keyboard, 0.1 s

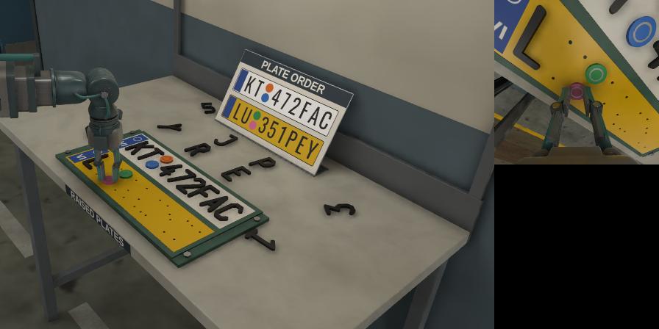R -289 685 1067, 1 100 0, 100 -1 -3, 23. Camera 710, 4 51 86, 100 -7 0

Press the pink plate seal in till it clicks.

> f1 x1
